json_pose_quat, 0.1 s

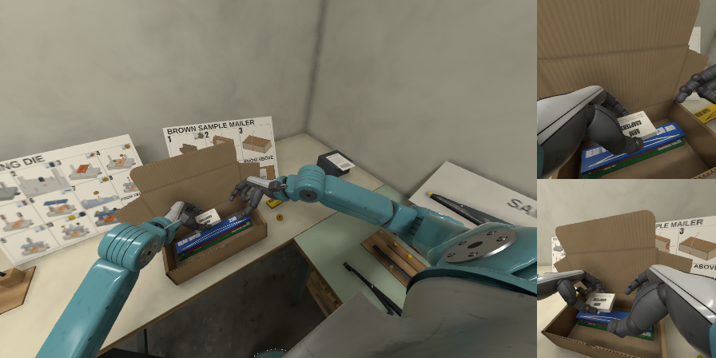R 470 -134 168, 7 76 -65, 100 -9 1, 38, tips 15 10 125, 16 83 126, 6 43 74. L 512 -41 122, 3 -62 -79, -100 -5 0, 29, tips 15 -16 124, 15 -75 126, 6 -45 63. Base. Head -31 42. Camera 141 -43 569, 64 -38 -67, -51 -86 0
{"right": {"position": [0.470, -0.134, 0.168], "rotation": [0.282, -0.670, -0.612, -0.313], "gripper": 0.038, "thumb": [0.015, 0.010, 0.125], "index": [0.016, 0.083, 0.126], "middle": [0.006, 0.043, 0.074]}, "left": {"position": [0.512, -0.041, 0.122], "rotation": [0.226, 0.686, -0.651, 0.235], "gripper": 0.029, "thumb": [0.015, -0.016, 0.124], "index": [0.015, -0.075, 0.126], "middle": [0.006, -0.045, 0.063]}, "base": [0.000, 0.000, 0.000], "head": [-0.540, 0.732]}

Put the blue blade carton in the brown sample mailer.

{"right": {"position": [0.470, -0.134, 0.167], "rotation": [0.282, -0.670, -0.612, -0.312], "thumb": [0.015, 0.009, 0.124], "middle": [0.007, 0.043, 0.073]}, "left": {"position": [0.514, -0.055, 0.112], "rotation": [0.232, 0.668, -0.669, 0.229], "gripper": 0.014, "thumb": [0.016, -0.035, 0.121], "index": [0.017, -0.057, 0.122], "middle": [0.006, -0.044, 0.064]}}
